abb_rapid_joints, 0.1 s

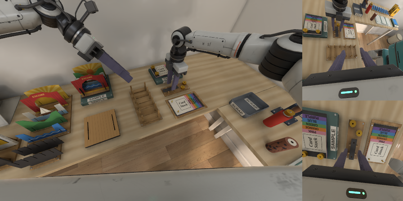R joints 90 19 -102 62 -84 79 -66, 580 -137 51, 0 0 -100, -95 -33 0, 42. L joints 106 44 -105 90 -40 66 -29, 469 76 223, -15 -65 -74, -86 -29 42, 60. Torso joints 344. Base. Head -2 54. Camera 143 -3 504, 59 -2 -81, -4 -100 0
T_ROB_R: MoveAbsJ [89.9,18.8,-102.1,62.0,-84.2,79.2,-66.4], vmax, fine, tool0;
T_ROB_R: g_MoveTo 42.2;
T_ROB_L: MoveAbsJ [106.3,43.6,-105.2,90.2,-39.8,66.2,-28.6], vmax, fine, tool0;
T_ROB_L: g_MoveTo 60.2;
Set_torso [344.3];
Set_base [0.0,0.0,0.0];
Set_head [-2.4,53.8];

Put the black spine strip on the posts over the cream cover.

T_ROB_R: MoveAbsJ [88.7,18.5,-102.4,61.1,-84.7,78.1,-66.8], vmax, fine, tool0;
Set_base [-0.1,0.0,0.0];
